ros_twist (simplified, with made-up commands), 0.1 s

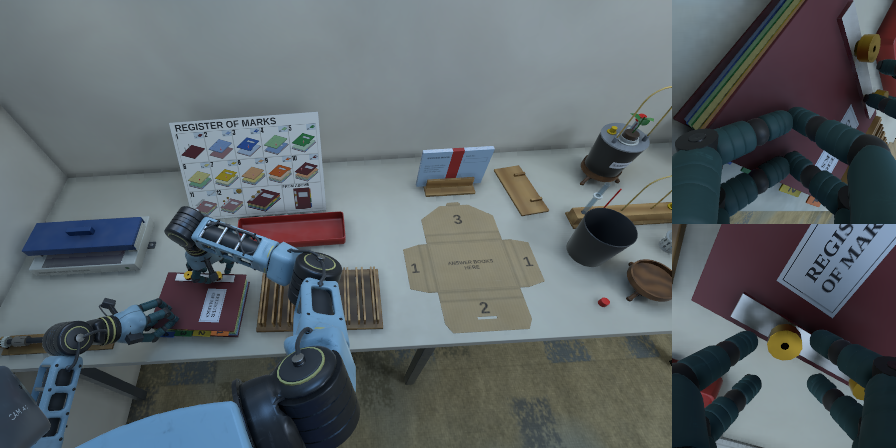R 545 -135 71, 9 1 -100, -6 100 0, 35, tips 18 -26 131, 19 26 131, -19 26 131, -19 -25 131. L 481 7 54, 22 -64 -74, 22 -70 68, 0, tips 19 9 130, 19 -2 123, -19 -3 123, -19 7 129. Base. Camera -27 -234 909, 53 -24 -81, -46 -89 -3

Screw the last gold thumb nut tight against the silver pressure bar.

right_twist: {linear: {x: -0.021, y: 0.032, z: 0.004}, angular: {x: 0.00, y: 0.00, z: 2.10}}
right_gripper: {position: 0.036}
right_thumb: {thumb_x: 0.000, thumb_y: 0.000, thumb_z: 0.000}
right_index: {index_x: 0.000, index_y: 0.000, index_z: 0.000}
right_middle: {middle_x: 0.000, middle_y: 0.000, middle_z: 0.000}
right_ring: {ring_x: 0.000, ring_y: 0.000, ring_z: 0.000}
left_twist: {linear: {x: 0.000, y: 0.000, z: 0.000}, angular: {x: 0.00, y: 0.00, z: 0.00}}
left_gripper: {position: 0.010}
left_thumb: {thumb_x: 0.000, thumb_y: 0.000, thumb_z: 0.000}
left_index: {index_x: 0.000, index_y: 0.000, index_z: 0.000}
left_middle: {middle_x: 0.000, middle_y: 0.000, middle_z: 0.000}
left_ring: {ring_x: 0.000, ring_y: 0.000, ring_z: 0.000}
cmd_vel: {linear: {x: 0.000, y: 0.000}, angular: {z: 0.00}}
